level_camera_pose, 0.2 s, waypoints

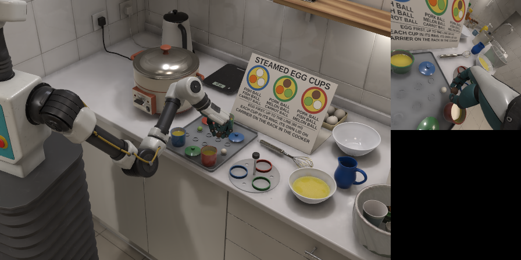R 90 1135 1533, 0 100 0, 99 0 -13, 14, tips 15 32 124, 24 60 126, 6 63 125, -10 41 56, -22 41 51. Base. Camera 1236, 0 59 81, 100 0 0
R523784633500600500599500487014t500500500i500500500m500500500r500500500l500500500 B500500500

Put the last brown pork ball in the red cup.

R519784628500600500600500503000t501513496i498493497m500495498r500501500
